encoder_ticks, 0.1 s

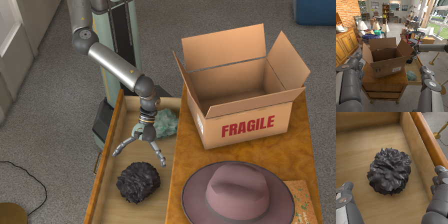R joints 70 32 -88 53 -64 -44 -111, 702 -429 792, 30 -52 -80, -82 -57 7, 126, tips 0 -94 132, 23 94 134, 0 94 134, -23 94 134. L joints 56 107 -38 139 -19 14 -164, 484 233 1265, 68 -68 -29, -71 -70 -2, 126, tips 0 76 145, 23 -74 147, 0 -74 147, -23 -74 147. Torso joints 734. Camera 1692 -969 2174, -58 40 -71, 62 79 -6
2845,2410,1043,2648,1324,1542,785,126,0,-94,132,23,94,134,0,94,134,-23,94,134,2687,3260,1611,3626,1836,2212,181,126,0,76,145,23,-74,147,0,-74,147,-23,-74,147,734

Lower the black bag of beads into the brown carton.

2814,2364,1014,2532,1425,1582,716,126,0,-94,132,23,93,134,0,93,134,-23,93,134,2688,3262,1610,3626,1838,2213,181,126,0,76,145,23,-74,147,0,-74,147,-23,-74,147,734
